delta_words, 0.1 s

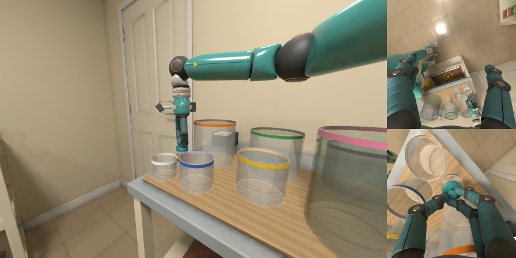R -36 120 428, 1 100 0, -20 1 98, 1, tips 0 -12 145, 12 13 147, -12 -3 143. L -380 -188 -18, 0 100 0, -51 0 86, 126, tips 0 75 145, 12 -74 147, -12 -74 147. Base. Head -35 10. Camera 1083, 0 18 98, 100 0 0

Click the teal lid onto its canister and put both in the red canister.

R down 10 tipaway 0 close 1t500507497i500487494m500500500 L right 0 B500500500
